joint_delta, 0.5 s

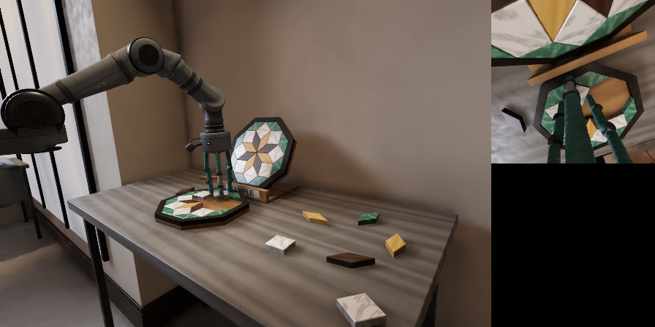R joints 29 -21 56 74 -16 58 -45, 655 -141 40, 1 0 -100, 37 -93 1, 58. Torso joints 768. Base. Camera 76 -834 317, 70 68 -21, 69 -72 -6

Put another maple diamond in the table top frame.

R500501501498500501498515
